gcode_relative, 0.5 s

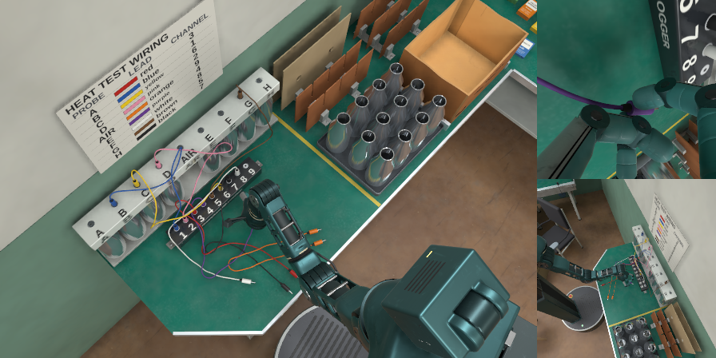R 516 -209 51, 33 -41 -85, 32 -80 51, 23, tips 0 30 107, 13 8 138, -13 8 136. Base. Camera 204 224 1505, 21 -33 -92, -84 -54 1

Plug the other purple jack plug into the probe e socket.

G91 G1 X11.6 Y1.4 Z39.5 A12.5 B-8.5 C-13.9 S7.1
